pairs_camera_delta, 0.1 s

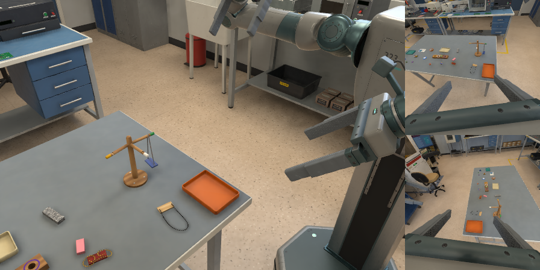R 80 -287 892, -41 91 -11, -68 -22 69, 128. L 197 33 635, -63 34 69, 47 -53 70, 128. Camera 785, -1 -81 -58

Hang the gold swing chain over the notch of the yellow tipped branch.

R: position x=-30 y=+30 z=+15 rotation rx=+1.0 ry=+0.2 rz=+0.6 grip=-7 | L: position x=+0 y=+0 z=+0
